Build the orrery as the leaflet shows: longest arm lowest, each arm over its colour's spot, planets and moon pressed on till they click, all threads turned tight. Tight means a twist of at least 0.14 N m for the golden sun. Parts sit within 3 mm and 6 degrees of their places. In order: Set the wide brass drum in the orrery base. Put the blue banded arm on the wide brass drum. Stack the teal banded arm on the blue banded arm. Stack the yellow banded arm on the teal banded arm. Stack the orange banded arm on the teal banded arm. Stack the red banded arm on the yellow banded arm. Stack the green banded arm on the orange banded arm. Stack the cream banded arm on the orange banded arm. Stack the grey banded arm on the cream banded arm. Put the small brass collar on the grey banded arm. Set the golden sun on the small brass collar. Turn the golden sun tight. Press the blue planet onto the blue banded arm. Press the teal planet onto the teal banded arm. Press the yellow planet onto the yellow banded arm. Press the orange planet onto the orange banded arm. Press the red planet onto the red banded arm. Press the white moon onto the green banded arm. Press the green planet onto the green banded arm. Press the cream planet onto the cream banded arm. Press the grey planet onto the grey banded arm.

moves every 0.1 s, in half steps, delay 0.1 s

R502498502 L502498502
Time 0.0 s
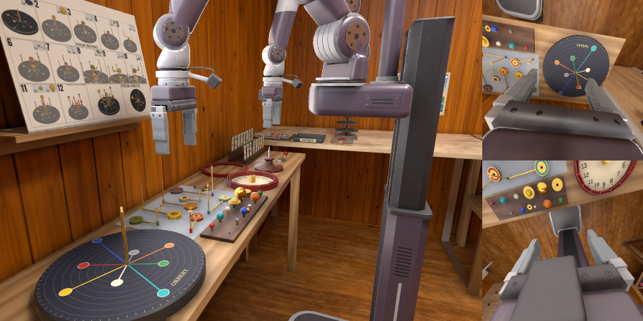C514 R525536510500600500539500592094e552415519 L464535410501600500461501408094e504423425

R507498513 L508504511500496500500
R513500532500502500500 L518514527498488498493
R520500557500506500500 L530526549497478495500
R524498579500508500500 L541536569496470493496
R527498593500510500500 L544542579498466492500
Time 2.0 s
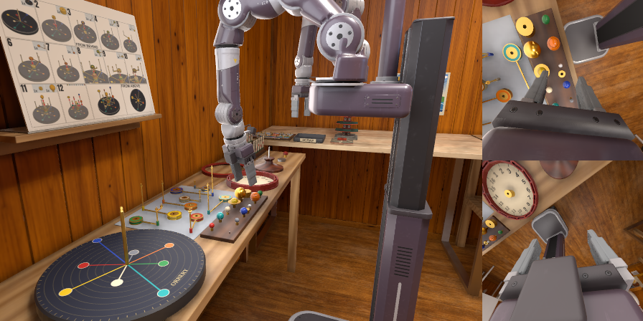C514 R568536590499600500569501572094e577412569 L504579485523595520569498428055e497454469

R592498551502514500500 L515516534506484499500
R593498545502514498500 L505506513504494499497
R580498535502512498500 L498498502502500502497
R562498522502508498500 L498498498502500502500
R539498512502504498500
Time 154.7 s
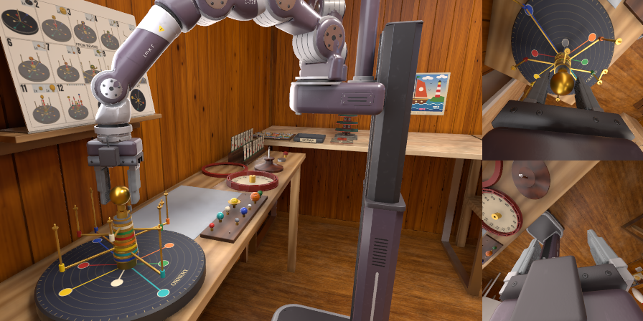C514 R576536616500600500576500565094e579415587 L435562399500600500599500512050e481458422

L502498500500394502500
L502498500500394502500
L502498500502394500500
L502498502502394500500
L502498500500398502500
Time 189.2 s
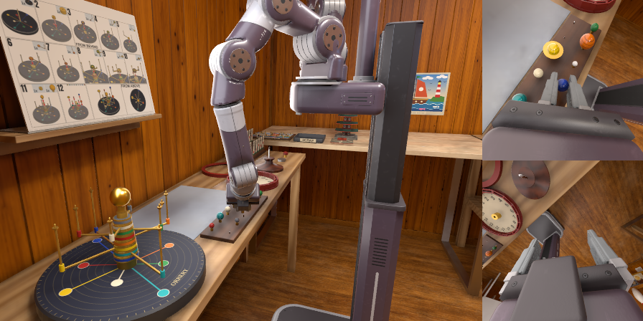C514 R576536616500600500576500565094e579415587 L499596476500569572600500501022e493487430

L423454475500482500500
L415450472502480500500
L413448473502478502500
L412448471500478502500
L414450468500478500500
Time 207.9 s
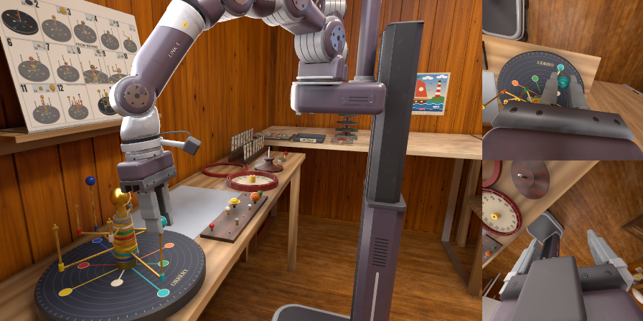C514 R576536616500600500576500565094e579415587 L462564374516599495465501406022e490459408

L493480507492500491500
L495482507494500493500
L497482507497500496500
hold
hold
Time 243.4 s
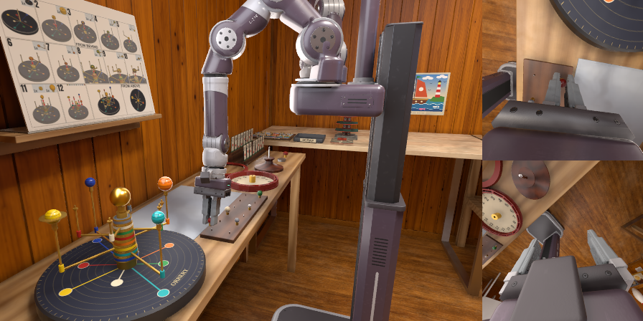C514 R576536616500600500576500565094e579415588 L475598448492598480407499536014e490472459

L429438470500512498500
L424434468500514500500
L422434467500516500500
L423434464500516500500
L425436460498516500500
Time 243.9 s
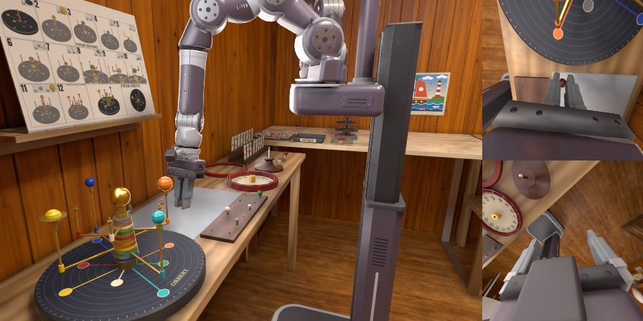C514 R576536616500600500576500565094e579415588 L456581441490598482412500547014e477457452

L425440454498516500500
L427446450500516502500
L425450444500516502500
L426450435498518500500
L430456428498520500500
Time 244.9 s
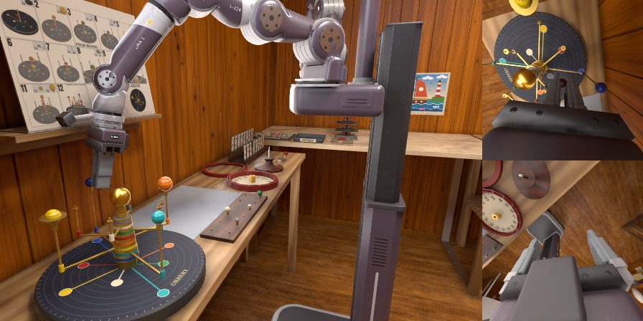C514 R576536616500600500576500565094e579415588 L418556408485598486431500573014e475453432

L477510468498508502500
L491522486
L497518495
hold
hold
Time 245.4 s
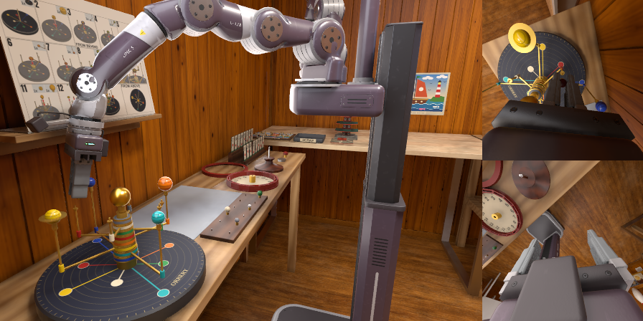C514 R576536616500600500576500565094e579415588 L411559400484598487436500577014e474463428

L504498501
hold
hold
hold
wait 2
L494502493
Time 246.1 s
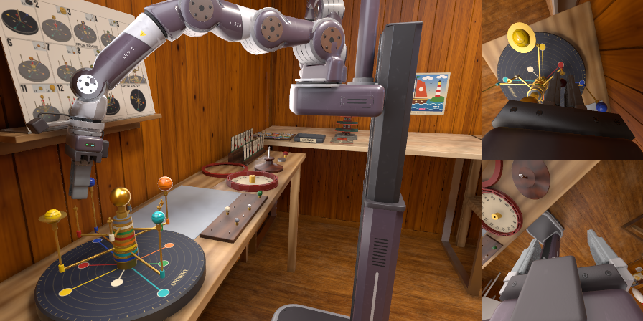C514 R576536616500600500576500565094e579415588 L412559400484598487436500577014e474463428

L489506488
L492508491
L497508496
L502508500
L502510500
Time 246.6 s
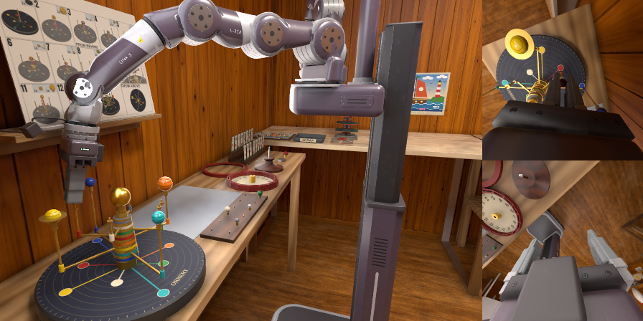C514 R576536616500600500576500565094e579415588 L410561398484598487436500577014e474468427

L500512500501500496500
L498512500500500492500
L498512500500502492500
L500514500
L502514500500500498500
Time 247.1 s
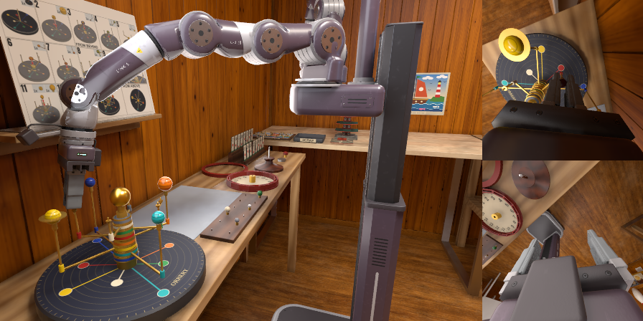C514 R576536616500600500576500565094e579415588 L409564398488598487436503577014e473476427

L504518499
L504520499
L504522499
hold
L504522501
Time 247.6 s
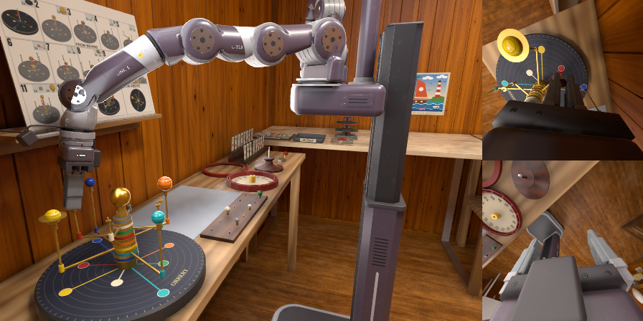C514 R576536616500600500576500565094e579415588 L409565398488598486436503577014e473479428

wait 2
L504514499
L504506499
L504498499502500502500
L506492499501500506500
L508486500500500508500
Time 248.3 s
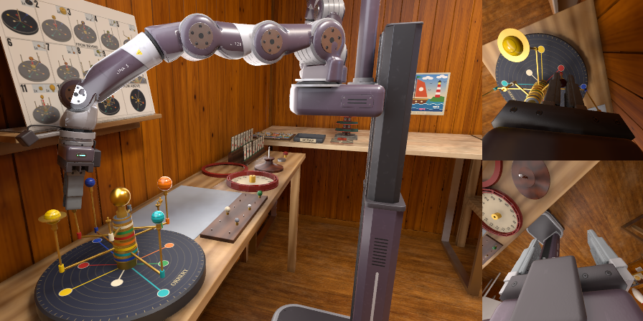C514 R576536616500600500576500565094e579415588 L409565398487598487436502577014e473476428

L510484500500500510500
L510484500500500508500
L506482501499500506500
L504486501
hold
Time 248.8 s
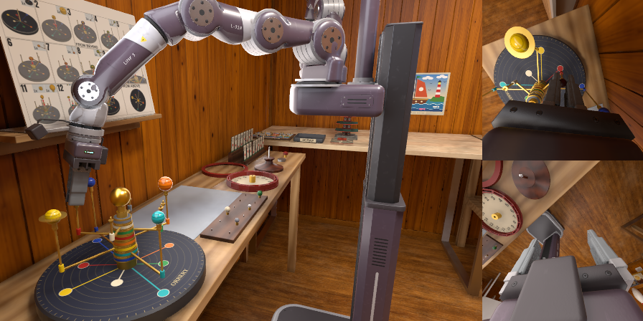C514 R576536616500600500576500565094e579415588 L411562398480597487436498577014e474465427

hold
hold
L498498500499500496500
L496504501501500494512
L496504501499500496500
hold
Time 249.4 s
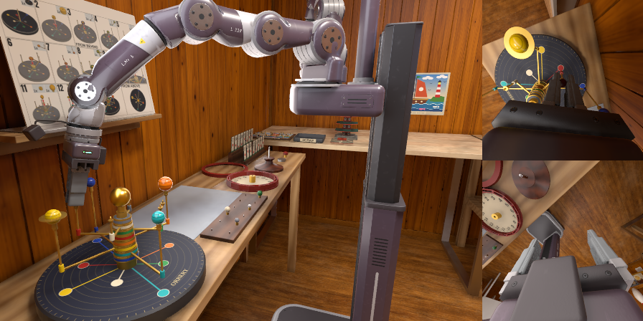C514 R576536616500600500576500565094e579414588 L410562398483598487436499577025e474468427

hold
L504496501
L506478501500494500500
L509462504500488500500
L515460515500484500500
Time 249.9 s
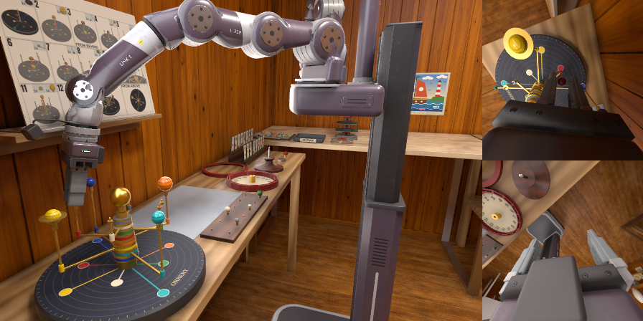C514 R576536616500600500576500565094e579415588 L410561398484598486435500576026e474467427

L526470529502478500500
L540488547502470500500
L552504563500466500500
L557512572500464498500
L560512574502464498500
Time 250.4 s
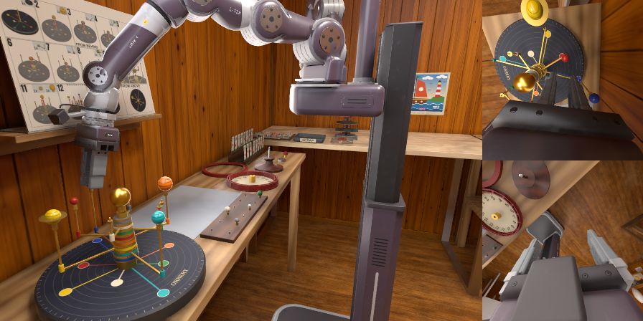C514 R576536616500600500576500565094e579415588 L418556408487598483419499559026e475453433

L562514573502462500500
L562516573502462500500
L562516573502462498500
L563518571502462498500
L565520569500462500500
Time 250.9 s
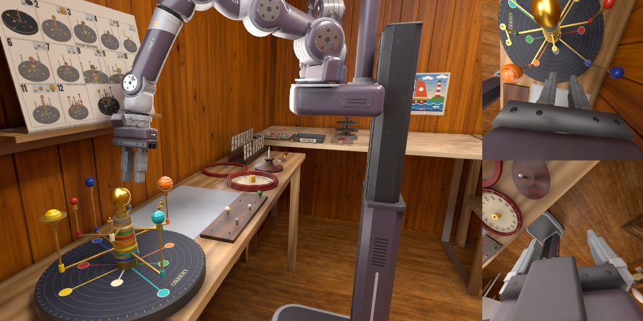C514 R576536616500600500576500565094e579415588 L434560428494598480404499527026e475445445

L566524566500462500500
L570526565502462498500
L572528563502462498500
L573530561502462500500
L573532559502462500500
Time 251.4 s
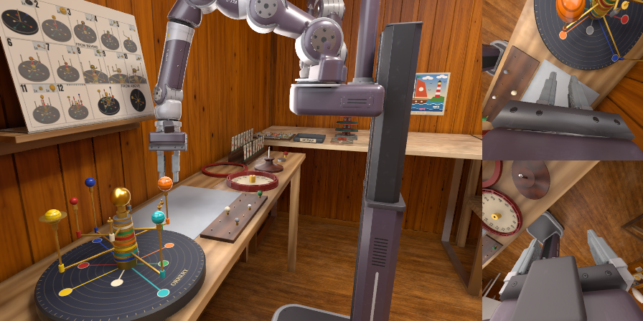C514 R576536616500600500576500565094e579415588 L451567446502598478400500492026e475445458

L575534558502460500500
L577534558502460500500
L579536556502462500500
L578538554502462500500
L578540554502462500500
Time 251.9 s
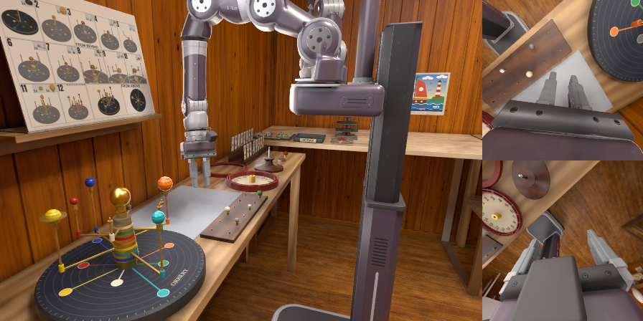C514 R576536616500600500576500566094e579415588 L471576463508598480410499457026e476450472

L580542553502462498497
L582542551502462500500
L582542551502462500500
L580542551502462500500
L575542548502464500500
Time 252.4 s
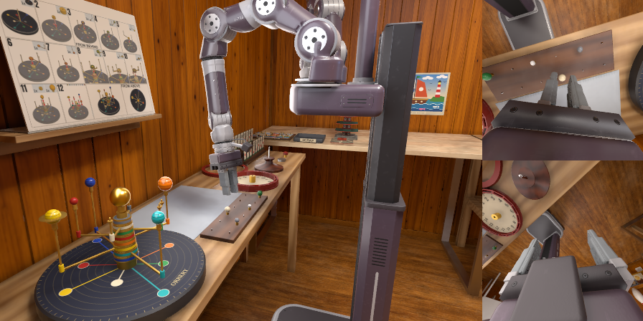C514 R576536616500600500576500565094e579415588 L493587477515598484430499428023e484461487

L560534537504470499500
L544524526504478499500
L523512514502488500500
L507504503
hold
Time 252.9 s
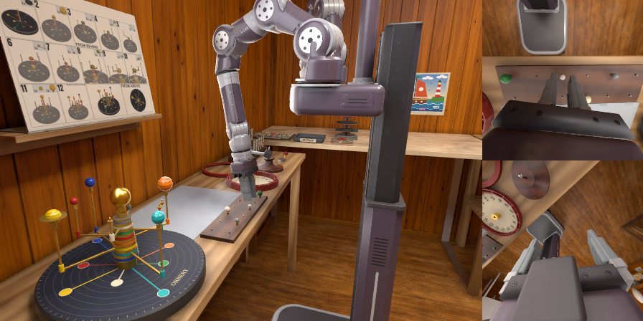C514 R576536616500600500576500565094e579415588 L507595487518598488449499414023e491469497

hold
hold
hold
hold
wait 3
L499514496
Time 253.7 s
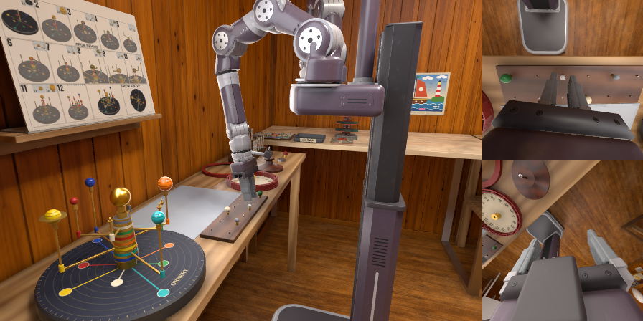C514 R576536616500600500576500565094e579415588 L507595487518598489449500414023e490469497

L499530494
L501534494
L500532498
L500520498
L500508498
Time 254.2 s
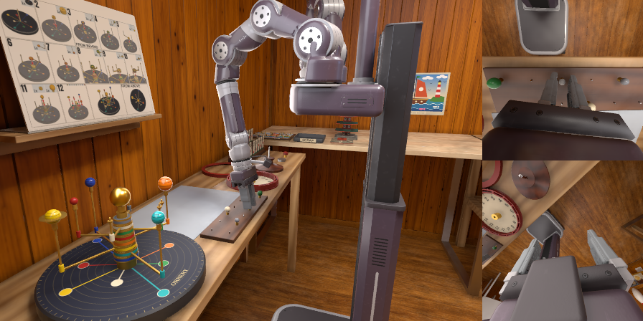C514 R576536616500600500576500565094e579415588 L507603486519598489449500414023e490476496

hold
hold
L502500498500500500477
L502500498
hold
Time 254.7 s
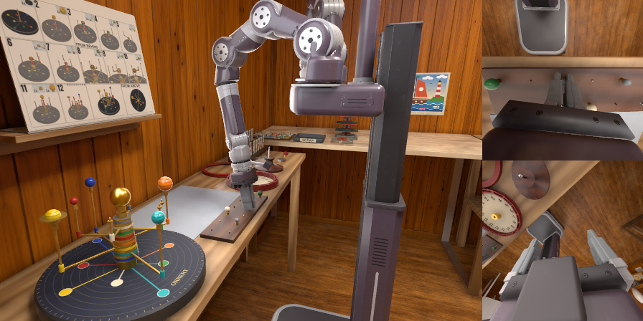C514 R576536616500600500576500565094e579415588 L506603486518598489449500414010e490478496

hold
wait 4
Le493500506
Le487502509
Le486502509
L500498498e484502511
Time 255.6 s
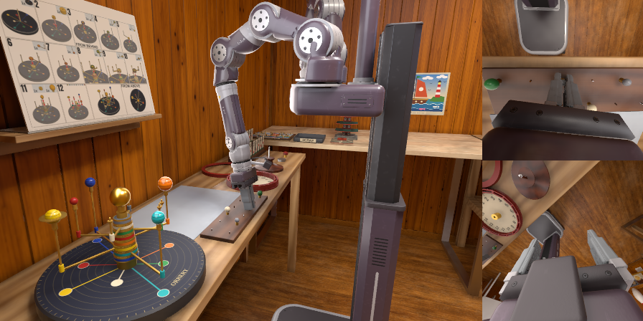C514 R576536616500600500576500565094e579415588 L507603486519598489449500414010e489478497

Le486502511
L502494498e487498509
L502482498e491484506
L498472490500496502500
L493466475500488502500
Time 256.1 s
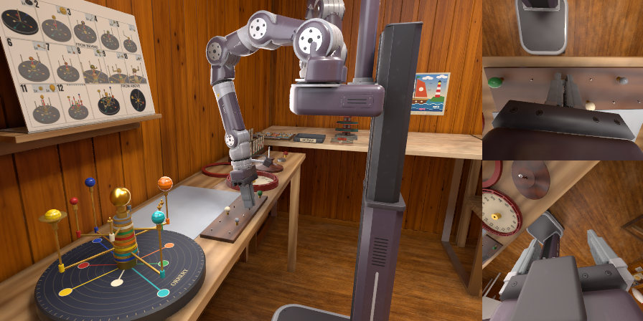C514 R576536616500600500576500565094e579415588 L506600486518598489450500414010e485477500

L487462456500478500500
L481456438500470500500
L478452429500466500500
L477450427500464500500
L478450429498464498500
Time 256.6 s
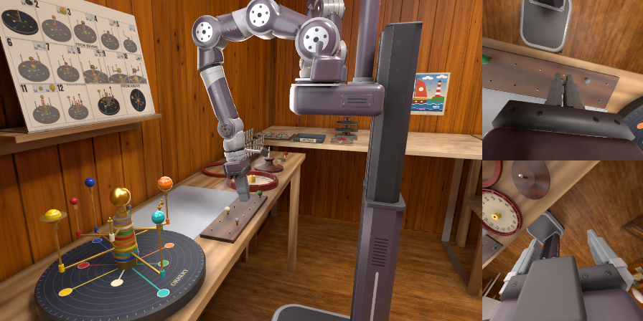C514 R576536616500600500576500565094e579414588 L502589472520598495472501404010e477466482

L478450429498464498500
L476450429498464500500
L474452432498464500500
L470456435498464498500
L469458437500464498500
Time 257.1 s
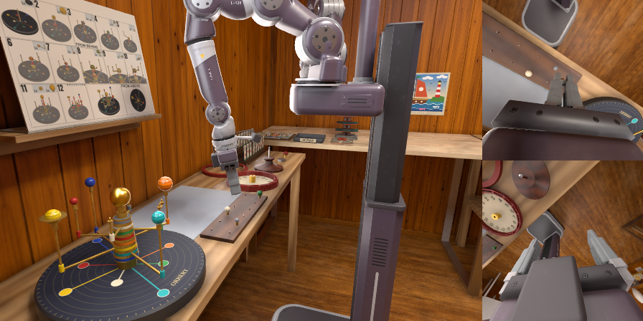C514 R576536616500600500576500565094e579415588 L495576452521598501506500400010e475451453

L466460442500464500500
L463462440498464500500
L461466438498464500500
L459468439500464500500
L458472441500464500500
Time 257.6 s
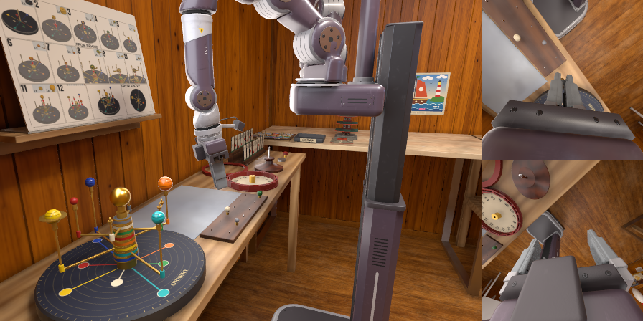C514 R576536616500600500576500565094e579415588 L485566436519598508539500408010e481441435

L456474442500464500500
L452476444500464500500
L450480445500464500500
L449482447498466500500
L449482447498466500500
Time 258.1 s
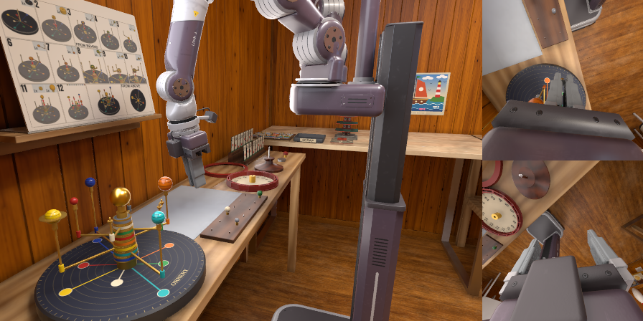C514 R576536616500600500576500565094e579415588 L471559420516598515568500427010e486439425

L447482448500464500500
L447482448500464502500
L451486449500466502500
L456494456500468500500
L467504466498474500500
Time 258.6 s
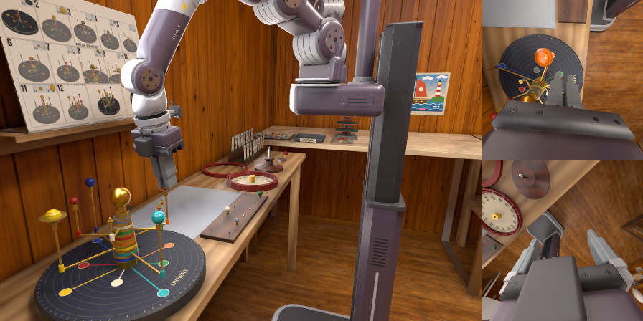C514 R576536616500600500576500565094e579414588 L457555406511598519588500453010e486443418

L480518482498480502500
L492522491498488502500
L500514498
L502504502500498500500
hold
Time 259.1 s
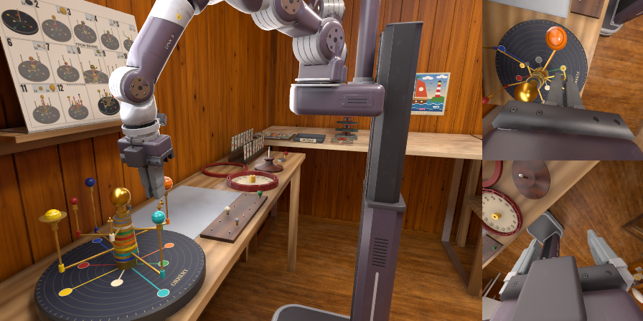C514 R576536616500600500576500565094e579414588 L453559402508598519594500465010e485449415

hold
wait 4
L507500513
L511502524
L509504525
L505508515
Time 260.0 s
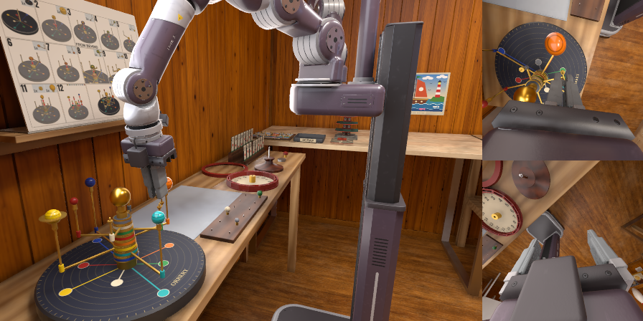C514 R576536616500600500576500565094e579414588 L454560405508598520594499465010e485448416

L504510507
L502512502500500502500
L504512499499500506500
L506510501496500509500
L506508501496500509500
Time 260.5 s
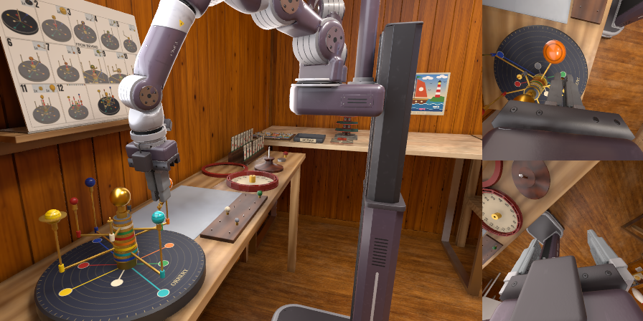C514 R576536616500600500576500565094e579414588 L454563407506598520594501465010e484449416

L504510501
L500510500
L500514500
L500514500
L500516500
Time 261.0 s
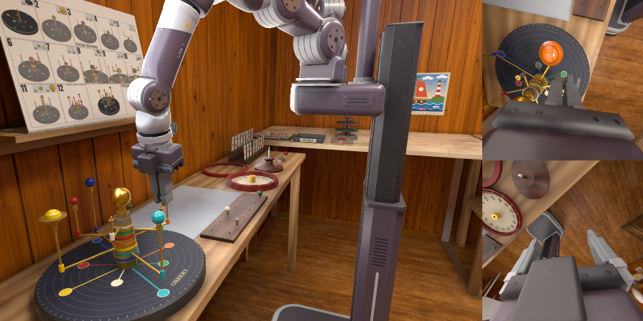C514 R576536616500600500576500565094e579414588 L455565407502598518594504465010e485449416

hold
hold
L498504498501500496500
L498492498503500493500
L496488499504500491500
